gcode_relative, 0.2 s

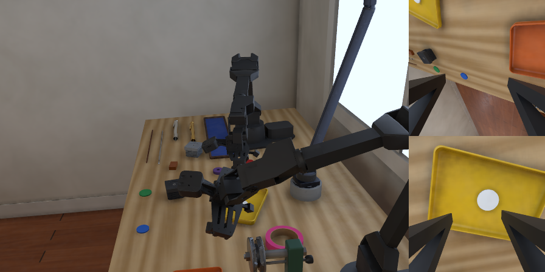R 216 -5 87, -1 2 -100, 26 97 2, 52. L 356 302 178, 26 -57 -78, 33 81 -48, 66. Camera 456 1008 689, -12 -91 -40, -99 16 -6

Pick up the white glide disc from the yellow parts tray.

T1 G91 G1 X-4.1 Y15.6 Z-14.4 A-0.1 B0.0 C-0.3 S52.0
